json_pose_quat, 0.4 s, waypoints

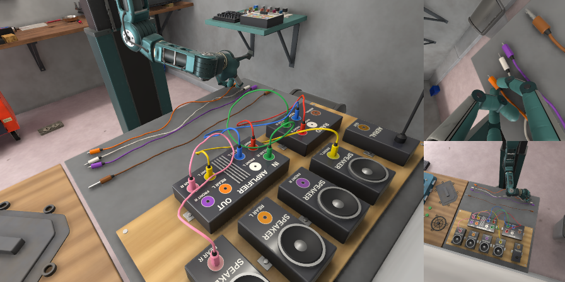R 221 249 31, -19 58 -79, 32 -72 -61, 21, tips 0 30 106, 12 7 151, -11 6 151. Base. Camera 851 -366 436, -63 48 -61, 65 76 -8
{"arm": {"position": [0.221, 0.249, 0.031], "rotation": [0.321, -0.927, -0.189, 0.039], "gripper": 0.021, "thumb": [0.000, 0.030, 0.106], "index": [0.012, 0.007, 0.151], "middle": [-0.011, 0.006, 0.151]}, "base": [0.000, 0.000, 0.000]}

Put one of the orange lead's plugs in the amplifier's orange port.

{"arm": {"position": [0.287, 0.196, 0.118], "rotation": [0.221, -0.943, -0.203, -0.142], "gripper": 0.006, "thumb": [0.000, 0.030, 0.107], "index": [-0.002, 0.000, 0.143], "middle": [0.003, -0.001, 0.143]}}
